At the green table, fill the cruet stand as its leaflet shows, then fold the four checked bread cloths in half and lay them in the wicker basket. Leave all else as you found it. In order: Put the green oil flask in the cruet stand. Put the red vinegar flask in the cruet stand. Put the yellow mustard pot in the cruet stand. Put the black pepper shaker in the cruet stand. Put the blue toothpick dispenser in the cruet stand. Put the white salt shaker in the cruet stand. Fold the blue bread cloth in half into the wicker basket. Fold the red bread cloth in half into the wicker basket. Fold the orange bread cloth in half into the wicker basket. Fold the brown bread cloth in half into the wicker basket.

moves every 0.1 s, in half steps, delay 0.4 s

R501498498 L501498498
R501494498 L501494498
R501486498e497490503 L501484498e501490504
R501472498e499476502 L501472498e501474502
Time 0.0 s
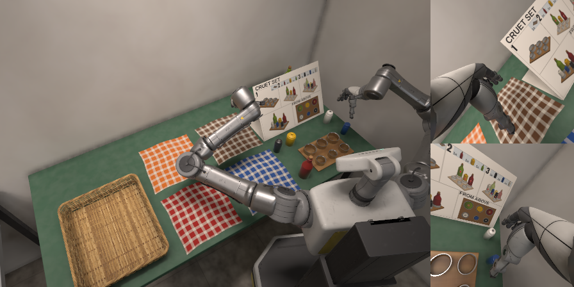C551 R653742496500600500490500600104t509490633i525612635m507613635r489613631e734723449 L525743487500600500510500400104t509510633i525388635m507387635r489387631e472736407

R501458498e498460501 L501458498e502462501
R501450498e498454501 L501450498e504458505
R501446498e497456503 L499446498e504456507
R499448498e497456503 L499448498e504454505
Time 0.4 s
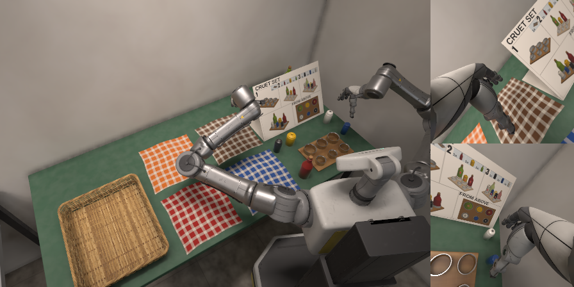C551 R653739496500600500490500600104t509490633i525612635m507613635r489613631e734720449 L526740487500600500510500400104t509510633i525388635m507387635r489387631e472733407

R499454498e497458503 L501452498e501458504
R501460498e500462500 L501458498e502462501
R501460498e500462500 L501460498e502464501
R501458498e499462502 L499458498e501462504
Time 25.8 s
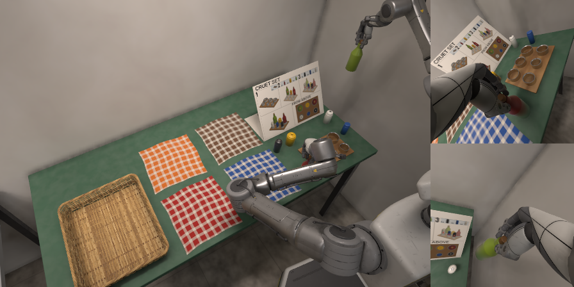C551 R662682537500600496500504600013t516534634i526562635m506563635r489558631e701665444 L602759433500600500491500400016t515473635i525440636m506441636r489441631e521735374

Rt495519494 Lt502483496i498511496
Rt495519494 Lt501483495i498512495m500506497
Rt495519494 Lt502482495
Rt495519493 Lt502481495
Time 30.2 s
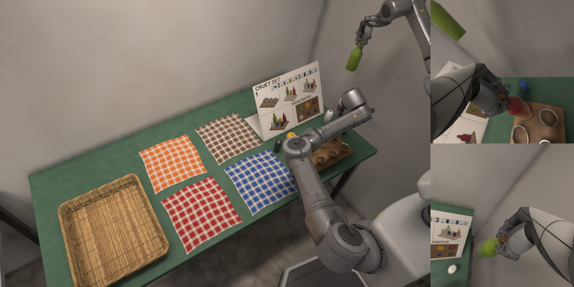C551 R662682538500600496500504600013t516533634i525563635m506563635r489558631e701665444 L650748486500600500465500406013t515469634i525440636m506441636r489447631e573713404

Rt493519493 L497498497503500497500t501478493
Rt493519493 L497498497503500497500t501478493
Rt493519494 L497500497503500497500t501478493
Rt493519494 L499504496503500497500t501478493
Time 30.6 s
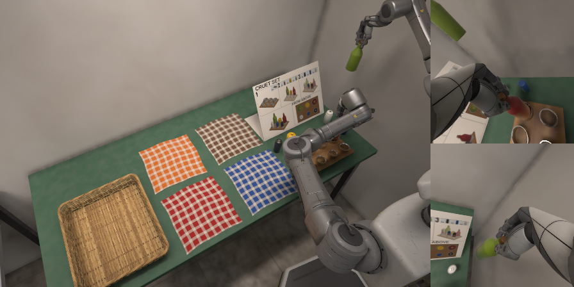C551 R662682538500600496500504600013t516533634i525563635m506563635r489558631e701665444 L650748486500600501465501406013t515469634i525440636m506441636r489447631e573714404

Rt493519494 L499506496t501478493
Rt493519494 L499506496t501478493
Rt493519494 L499506496t501478493
Rt493519494 L499506496t501478493i496517493
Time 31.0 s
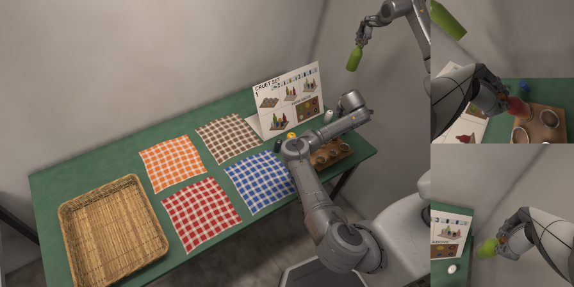C551 R662682538500600496500504600013t516533634i525563635m506563635r489558631e701665444 L649749486502600503465503406013t515469634i525440636m506441636r489447631e572716404

Rt493519494 L499506496t501478493
Rt493519494 L497506497t501478493
Rt493519493 L497506497t500478493
Rt493519493 L499506496t500478493
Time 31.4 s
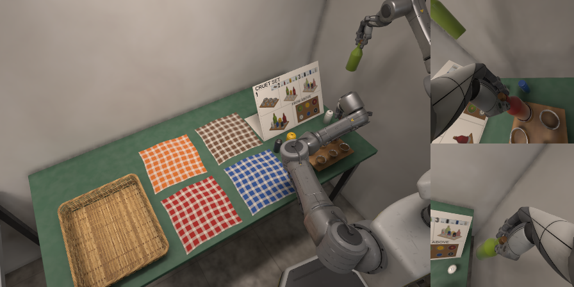C551 R662682538500600496500504600013t516533634i525563635m506563635r489558631e701665444 L649752486503600503465504406013t515469634i525440636m506441636r489447631e572717403

Rt493519494 L499506496t500478493
Rt493519494 L499506496t500478493
Rt493519494 L498504494t500478493
Rt493519494 L498504494t500478493
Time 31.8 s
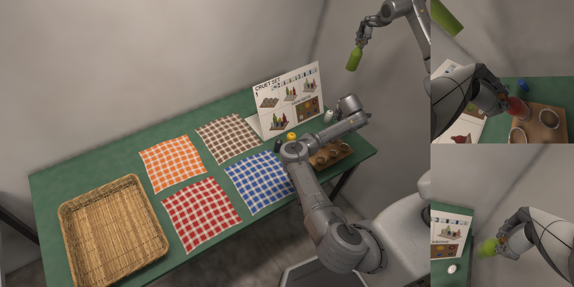C551 R662682538500600496500504600013t516533634i525563635m506563635r489558631e701665444 L649754486503600503465504406013t515469634i524439637m506441635r489447631e572718403

Rt493519494 L497502497t500478493
Rt493519494 Lt499478493
Rt493519494 L499500496t499478493m500505498
Rt493519493 Lt499478493
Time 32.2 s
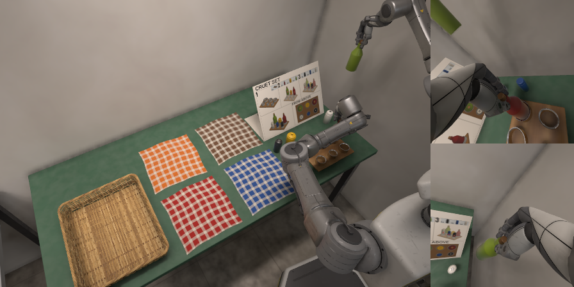C551 R662682538500600496500504600013t516533634i525563635m506563635r489558631e701665444 L649756486503600503465504406013t515469634i524439637m506441635r489447631e572720403

Rt493519493 Lt499478493
Rt493519493 Lt499478493
Rt493519494 L499496496t499478493
Rt493519494 Lt499478493
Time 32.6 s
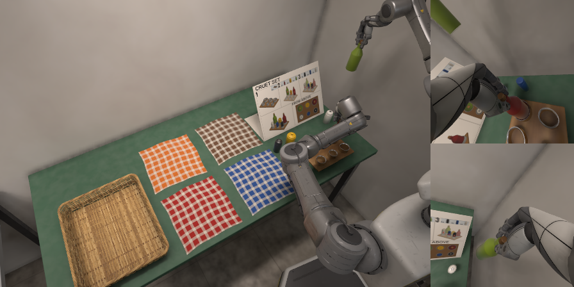C551 R662682537500600496500504600013t516533634i525563635m506563635r489558631e701665444 L649756486503600503465504406013t515469634i524439636m506441635r489447631e572720403

Rt493519494 Lt499478493
Rt493519494 Lt498478493
Rt493519494 L499494496t498478493
Rt493519494 Lt498478493
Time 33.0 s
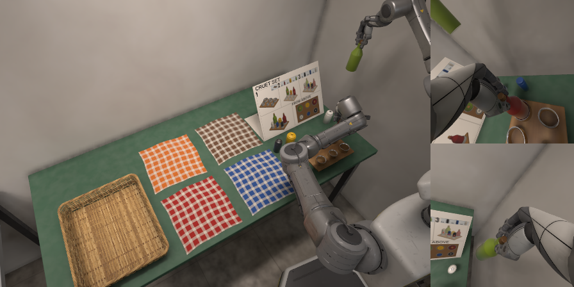C551 R662682538500600496500504600013t516533634i525563635m506563635r489558631e701665444 L649756486503600503465504406013t515469634i524439636m506441635r489447631e572720403

Rt493519494 Lt498478493
Rt493519494 L499496496t498478493
Rt493519493 L499498496t498480494i498516494
Rt493519493 Lt499491498i500507498m500502499
Rt493519493 Lt500501500i500499500m500499500
Rt493519494 Lr500499500
Rt493519494 Li499499500m500499500
Rt493519494 Lt500500499i499499500m500499500r500498500
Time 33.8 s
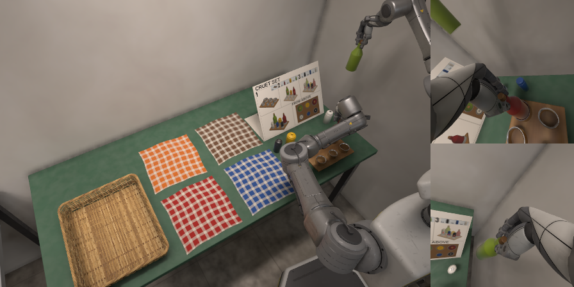C551 R662682537500600496500504600013t516533634i525563635m506563635r489558631e701665444 L649756486503600503465504406013t515469634i523439637m506441636r489447631e572720403

Rt493519494 Lt500501500i499498500m500498500r500497500
Rt493519494 Lt499504500i500494499m500493500r500493500
Rt493519494 Lt499506499i501489498m500488499r500492499
Rt493519494 Lt499507500i501487499m500486500r500481500
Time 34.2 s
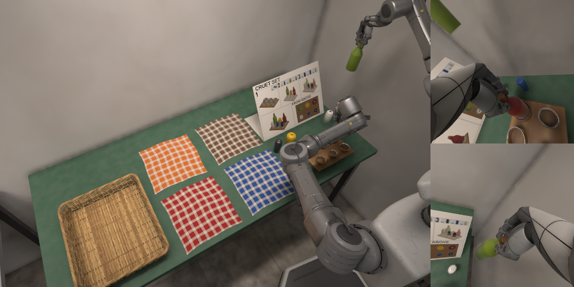C551 R662682538500600496500504600013t516533634i525563635m506563635r489558631e701665444 L649756486503600503465504406017t515472635i523437637m506439636r489446631e572720403

Rt493519494 Lt499508500i501488500m500487500r500485500
Rt493519493 Lt499506500i501491500m501491500r500483500
Rt493519493 Lt500503500r500490500
Rt493519493 Lt500500499
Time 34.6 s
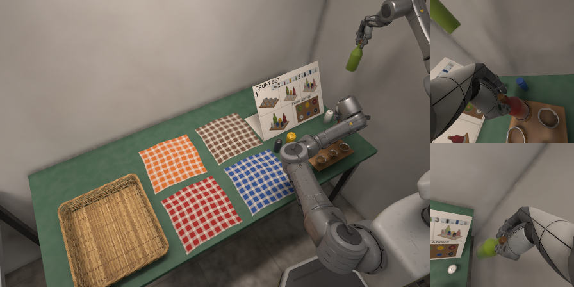C551 R662682537500600496500504600013t516533634i525563635m506563635r489558631e701665444 L649756486503600503465504406033t514477634i524428635m506428635r489436631e572720403

Rt493519494 Lt500498500m500499500
Rt493519494 Lt500497500
Rt493519494
Rt493519494
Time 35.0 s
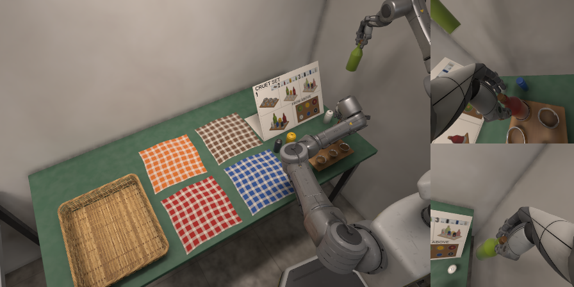C551 R662682537500600496500504600013t516533634i525563635m506563635r489558631e701665444 L649756486503600503465504406047t513482634i525419635m507419635r489419631e572720403

Rt493519494
Rt493519494
Rt493519494 L499490496
Rt493519493 L499480496
Rt493519493 L497464497
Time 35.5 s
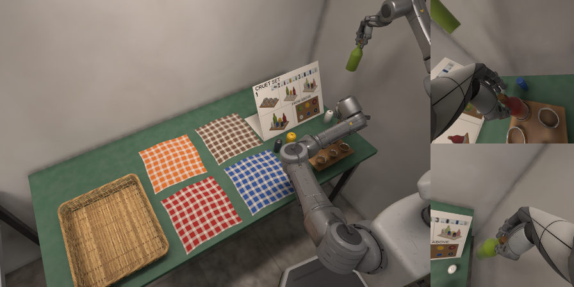C551 R662682537500600496500504600013t516533634i525563635m506563635r489558631e701665444 L649756486503600503465504406045t514480634i525419635m507419635r489418631e572720403

Rt493519494 L497448497t500501500i500499500m500499500r500499500
Rt493519494 L489440497500498500500t499504500i500496500m500495500r500496500
Rt493519494 L477442494500496500500t499508500i500492500m500492500r500492500
Rt493519494 L459460493500490500500t498510500i500490500m500490500r500490500
Rt493519494 L438484493500482500500t499509500i500491500m500492500r500491500
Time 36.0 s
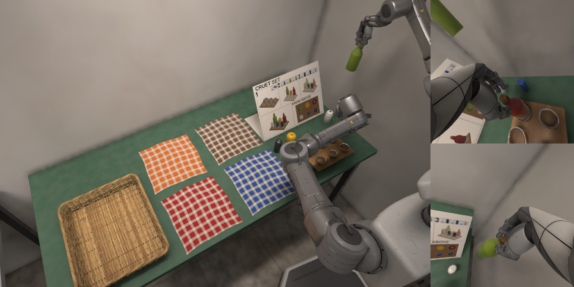C551 R662682538500600496500504600013t516533634i525563635m506563635r489558631e701665444 L649751486503600503465504406045t514480634i525419635m507419635r489418631e571716403

Rt493519494 L427502493498478501500i500495500
Rt493519493 L425508492498480501500e456510490
Rt493519493 L427508492499480502500e456504490
Rt493519493 L427510492499480502500e459508489
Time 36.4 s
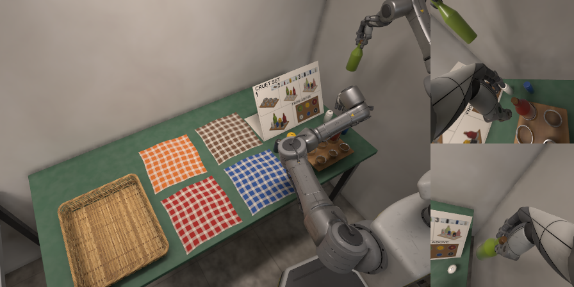C551 R662682537500600496500504600013t516533634i525563635m506563635r489558631e701665444 L645742485503600504469504405059t513486634i525411635m507411635r489411631e568713404

Rt493519494 L425510492496480501500
Rt493519494 L425508492498480501500
Rt493519494 L425508492498480501500
Rt493519494 L426508494498480501500
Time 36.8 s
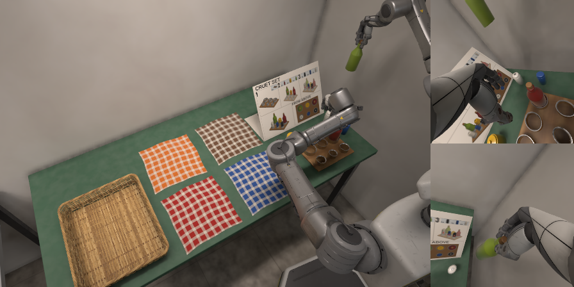C551 R662682538500600496500504600013t516533634i525563635m506563635r489558631e701665444 L627743484501600503486503401069t512492634i525407635m507407635r489406631e555716400

Rt493519494i499489496 L427510492499480502500
Rt493519494 L427512493499478502500
Rt493519493 L434520494499480502500
Rt493519493i498490496 L444532493498486501500
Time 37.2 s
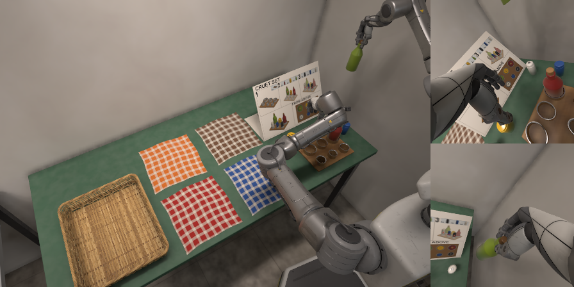C551 R662682537500600496500504600013t516533634i525563635m506563635r489558631e701665444 L612746483501600502500502400069t512492634i525407635m507407635r489406631e546719397

Rt493519493 L461544494498492501500e484520486
Rt493519494 L476556496e492524488
Rt493519494 L489554497
Rt493519494 L496546495
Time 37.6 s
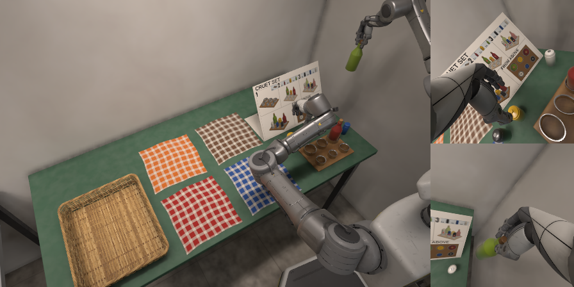C551 R662682537500600496500504600013t516533634i526562635m506563635r489558631e701665444 L597750482500600501515501401069t512492634i525407635m507407635r489406631e540723393

Rt493519494 L501534496
Rt493519493 L499526496
Rt493519493 L499514498
Rt493519493
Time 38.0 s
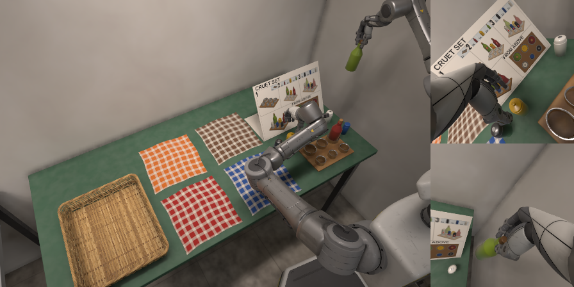C551 R662682538500600496500504600013t516533634i526562635m506563635r489558631e701665444 L593761482500600500517500401069t512492634i525407635m507407635r489406631e539728390

Rt493519494
Rt493519494
Rt493519494 Lt500499500i500501500m500501500r500501500
Rt493519494 L497500497t501495500i500505500m500504500r500504500
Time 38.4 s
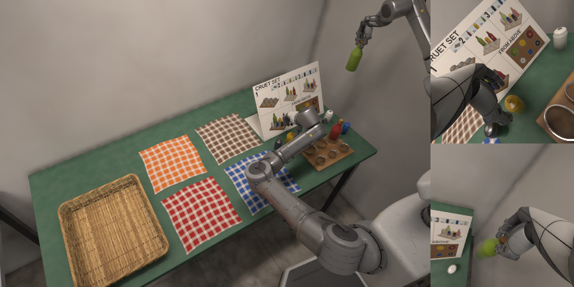C551 R662682537500600496500504600013t516533634i526562635m506563635r489558631e701665444 L593766482500600500517500401069t512492634i525407635m507407635r489406631e539730389

Rt493519494 L497506497t500495500i500503500m500501500r500505500
Rt493519494 L499514496t500499500i500501500r500501500
Rt493519494 L499520496t500499500i500501500m500502500r500502500
Rt493519493 L499524498t500493500i500505500m500503500
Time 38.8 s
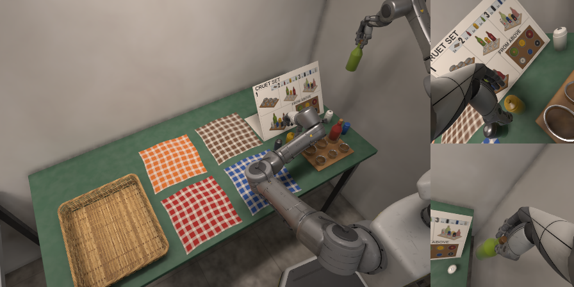C551 R662682537500600496500504600013t516533634i526562635m506563635r489558631e701665444 L593766482500600500517500401068t512491634i525407635m507407635r489406631e539730389

Rt493519493 L499526498t500501500i500501500m500501500r500501500
Rt493519494 L499526498t500501500m500501500
Rt493519494 L497524497t500503500i500499500
Rt493519494 L499520496
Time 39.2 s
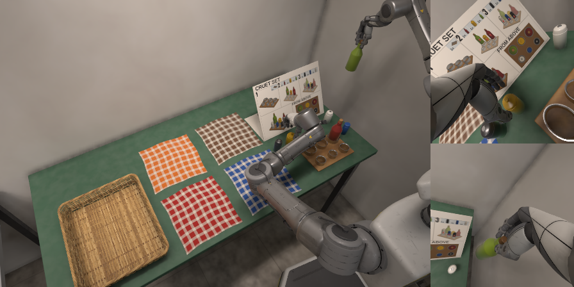C551 R662682537500600496500504600013t516533634i526562635m506563635r489558631e701665444 L593770482500600500517500401062t512488634i525410635m507409635r489410631e540733388

Rt493519494 L499518496
Rt493519494 L499512498
Rt493519494 L499508498e502500501
Rt493519493 L499504498e503498503
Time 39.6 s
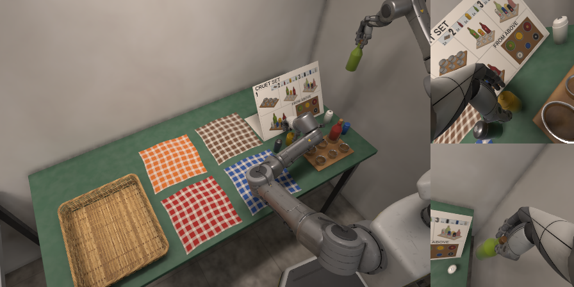C551 R662682538500600496500504600013t516533634i526562635m506563635r489558631e701665444 L593776482500600500517500401060t512487634i525411635m507411635r489410631e540735387

Rt493519493 Le502498501
Rt493519494 L499498496
Rt493519494 Lt500498500i500502500m500502500r500502500
Rt493519494i497489496 Lt501494500i500506500m500506500r500506500
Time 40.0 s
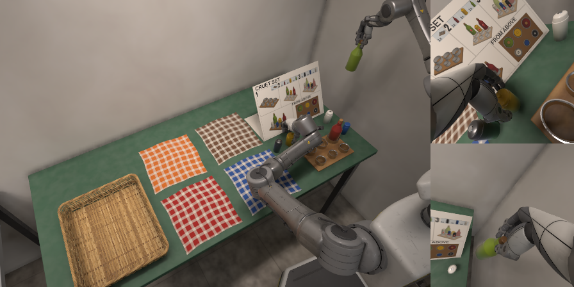C551 R662682538500600496500504600013t516533634i526562635m506563635r489558631e701665444 L593779482500600500517500401060t512487634i525412635m507411635r489410631e540736387

Rt493519494 Lt501491500i500509500m500509500r500509500
Rt493519494 Lt502489500i500511500m500511500r500511500
Rt493519494 Lt502489500i500511500m500511500r500511500
Rt493519494 Lt500499500i500499500m500499500r500504500
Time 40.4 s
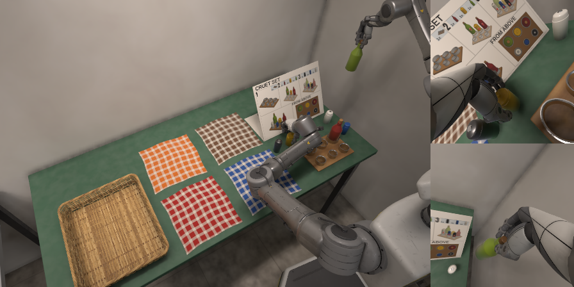C551 R662682537500600496500504600013t516533634i526562635m506563635r489558631e701665444 L593779482500600500517500401058t512487634i525413635m507412635r489411631e540736387

Rt493519493 Lt500492498i499502499m500498499
Rt493519493 Lt501483496i499506498m500500498
Rt493519493 Lt501481495i499510497m500504498
Rt493519494 Lt501480496i499515497m500508499r500501500
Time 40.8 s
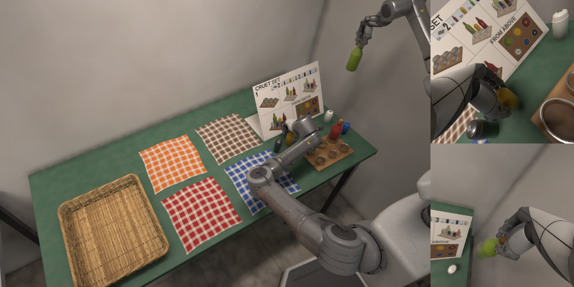C551 R662682537500600496500504600013t516533634i525562635m506563635r489558631e701665444 L593779482500600500517500401041t514479634i525422636m507422636r489422631e540736387

Rt493519494 Lt501482496r500504500
Rt493519494 Lt501482496
Rt493519494 Lt501480495
Rt493519494 L499496498t501480495
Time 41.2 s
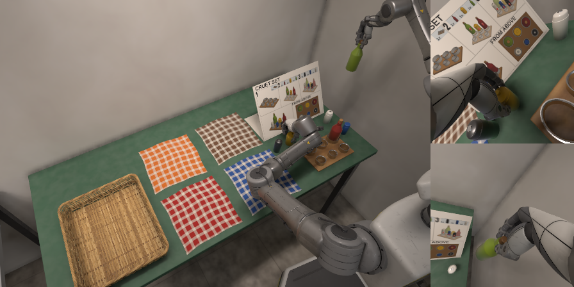C551 R662682538500600496500504600013t516533634i525563635m506563635r489558631e701665444 L593779482500600500517500401039t514476633i525420635m507420635r489423631e540736387

Rt493519494 L499490498t501480495
Rt493519494 L499482496t501480495
Rt493519494 L499472496t501481495
Rt493519494 L499464496500498500500t501481495
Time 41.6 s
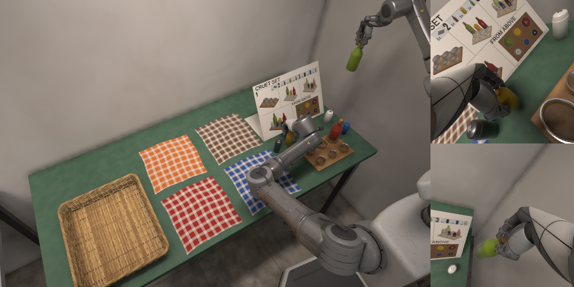C551 R662682537500600496500504600013t516533634i525562635m506563635r489558631e701665444 L593779482500600500517500401038t514477634i525422635m507422635r489427631e540736387

Rt493519494 L501456496t501481496
Rt493519493 L505452495t501481496
Rt493519493 L510450493t501480496
Rt493519493 L521454492t501480495i499513497
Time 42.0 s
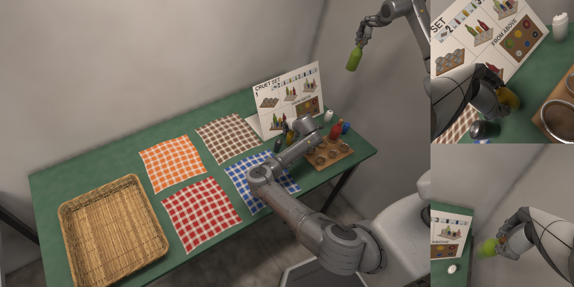C551 R662682538500600496500504600013t516533634i525562635m506563635r489558631e701665444 L593775482500600500517500401038t514476634i525422635m507422635r489427631e540734388

Rt493519494 L537464490t501480495e519482517
Rt493519494 L547476489t501480495e528488517
Rt493519494 L553486489t501480495e531494514
Rt493519494 L553494489t501480495
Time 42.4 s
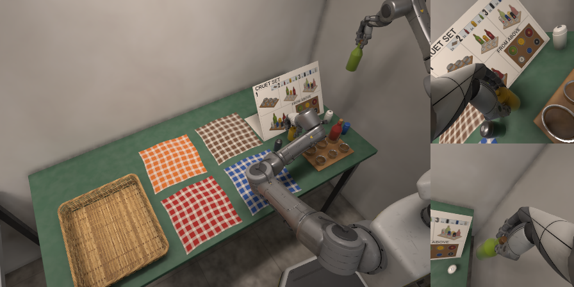C551 R662682538500600496500504600013t516533634i525562635m506563635r489558631e701665444 L595766481500600500518500402038t514477634i525422635m507422635r489427631e541730390

Rt493519494 L553498487t501480495
Rt493519494 L551496488t501480495
Rt493519494 L553496489t501480495
Rt493519494 L553496489t501480495
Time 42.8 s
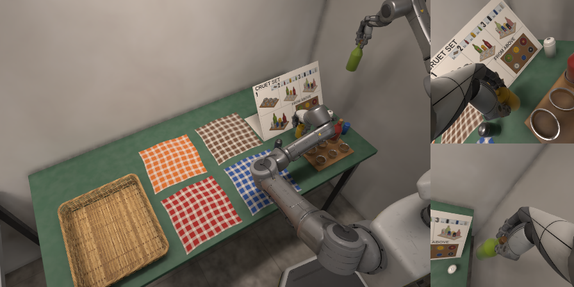C551 R662682538500600496500504600013t516533634i525562635m506563635r489558631e701665444 L605762480500600500518500402038t514477634i525422635m507422635r489427631e547729393

Rt493519494 L553496487t501480495m500506498
Rt493519494 L553496487t501480495
Rt493519494 L551498488t501480495
Rt493519493 L545500489502500499500t501480495e534496509
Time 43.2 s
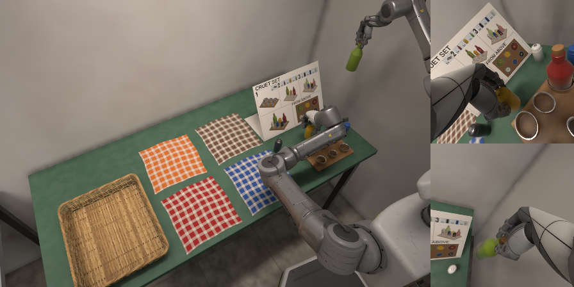C551 R662682537500600496500504600013t516533634i525562635m506563635r489558631e701665444 L616762478500600500518500402038t514477634i525422635m507422635r489427631e555729396

Rt493519493 L537504492t501480495
Rt493519494 L527510492t501480495
Rt493519494 L517518493t501480495
Rt493519494 L507520496t501480495
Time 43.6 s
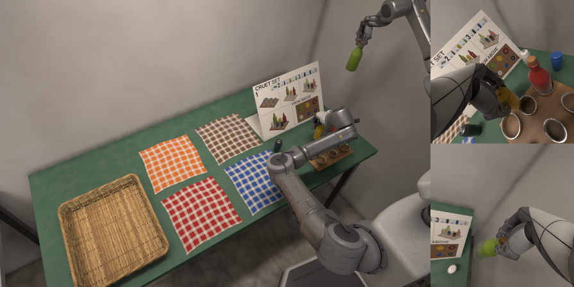C551 R662682538500600496500504600013t516533634i525562635m506563635r489558631e701665444 L627762476500600500518500402038t514477634i525422635m507422635r489427631e562729398

Rt493519494 L501514496t501480495
Rt493519494 L499508496t501480495
Rt493519494 Lt501480496
Rt493519494 Lt501480496
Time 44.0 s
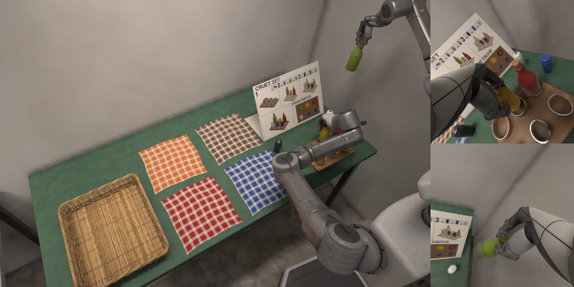C551 R662682537500600496500504600013t516533634i525562635m506563635r489558631e701665444 L632766476500600500518500402038t514477634i525422635m507422635r489427631e565731398

Rt493519494 Lt501480495
Rt493519494 Lt501480495
Rt493519493 Lt501480495
Rt493519493 L496500495t501481495
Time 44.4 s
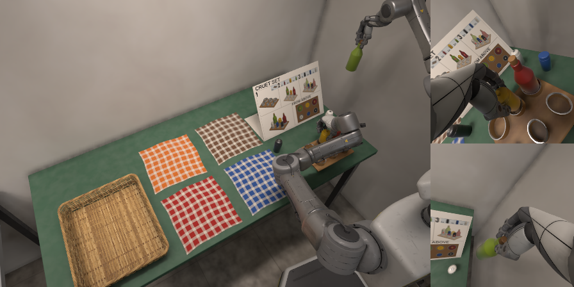C551 R662682537500600496500504600013t516533634i525562635m506563635r489558631e701665444 L633768476500600500518501402038t514477634i525422635m507422635r489427631e565732398

Rt493519494 L496502495t501481495
Rt493519494 L496504495t501481495
Rt493519494 L496506495t501480496
Rt493519494 L499508496t501480496
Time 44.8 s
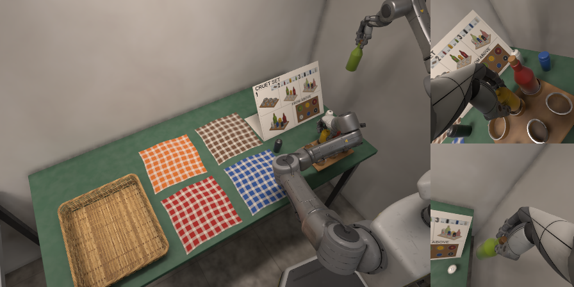C551 R662682538500600496500504600013t516533634i525562635m506563635r489558631e701665444 L632768476500600501518501402038t514477634i525422635m507422635r489427631e565732398

Rt493519494 L499508496t501480496
Rt493519494 L499506496t501480495
Rt493519494 L499506496t501480495
Rt493519494 L499506496t501480495
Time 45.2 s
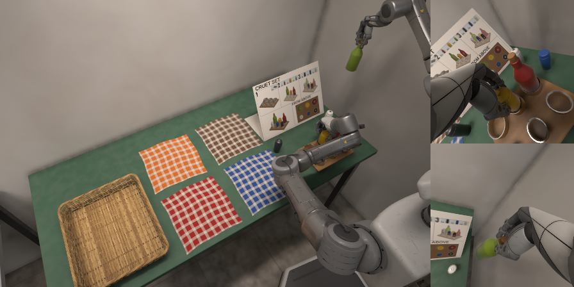C551 R662682537500600496500504600013t516533634i525562635m506563635r489558631e701665444 L632770475500600501518500402038t514477634i525422635m507422635r489427631e565733397

Rt493519494i499489496 L499508496t501480495
Rt493519493 L499508498t501481495
Rt493519493 L499508498t501481495
Rt493519493 L499506496t501481495
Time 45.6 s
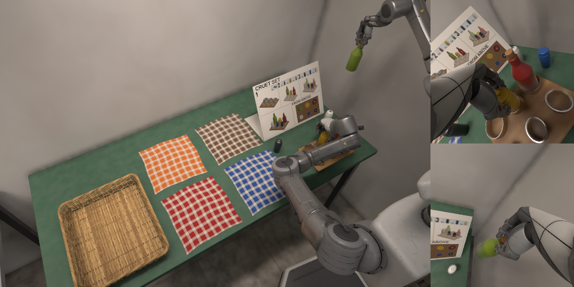C551 R662682538500600496500504600013t516533634i525562635m506563635r489558631e701665444 L632772475500600500518500402038t514477634i525422635m507422635r489427631e565734396

Rt493519493 L497506497t501480496
Rt493519494 L497506497t501481496
Rt493519494 L499506496t501481496
Rt493519494 L499502496t501480495
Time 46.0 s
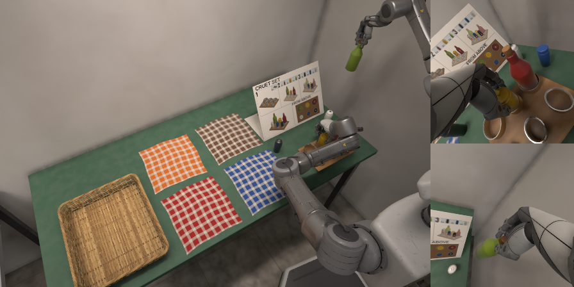C551 R662682538500600496500504600013t516533634i526562635m506563635r489558631e701665444 L632774475500600500518501402038t514477634i525422635m507422635r489427631e565735396

Rt493519494 L499500498t501480495i498513497
Rt493519494 Lt501480495
Rt493519493 Lt501480495
Rt493519493 Lt501480495
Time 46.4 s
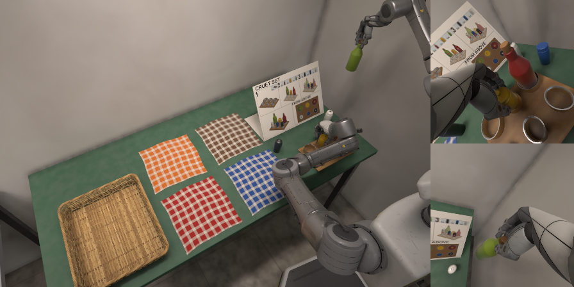C551 R662682537500600496500504600013t516533634i526562635m506563635r489558631e701665444 L632776475500600500518500402038t514477634i525422635m507422635r489427631e565736396

Rt493519494 Lt501480495
Rt493519494 L499500496t500487498i499509499m500504499
Rt493519494 Lt500497500i500502500m500501500
Rt493519494 Lt500501500i500499500m500499500
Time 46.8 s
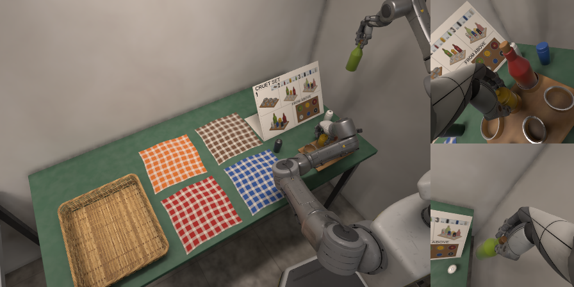C551 R662682537500600496500504600013t516533634i526562635m506563635r489558631e701665444 L632776475500600501518501402038t514477634i525422635m507422635r489427631e566736396

Rt493519494 Lr500499500
Rt493519494 Lt500501500i500499500m500499500r500498500
Rt493519494 Li500499500m500499500
Rt493519494 Lt500503500i500496500m500496500r500496500
Rt493519494 Lt499507500i500493500m500493500r500490500
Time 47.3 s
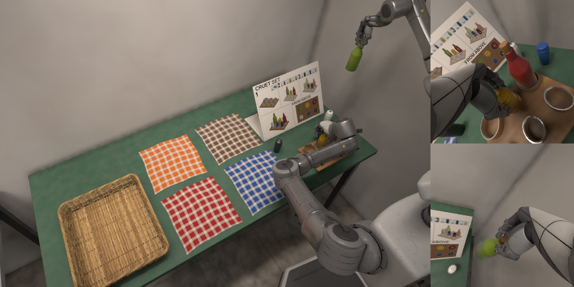C551 R662682537500600496500504600013t516533634i526562635m506563635r489558631e701665444 L632776475500600501518501402041t514479634i525421636m507421635r489427631e566736395

Rt493519494 Lt499509500i500491500m500491500r500486500
Rt493519494 Li500494500r500488500
Rt493519494 Lt500503500
Rt493519494
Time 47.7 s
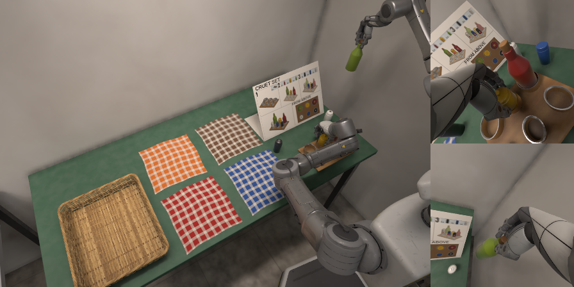C551 R662682537500600496500504600013t516533634i526562635m506563635r489558631e701665444 L632776475500600500518500402048t513482634i525417635m507417635r489422631e566736395

Rt493519494
Rt493519494
Rt493519494
Rt493519494
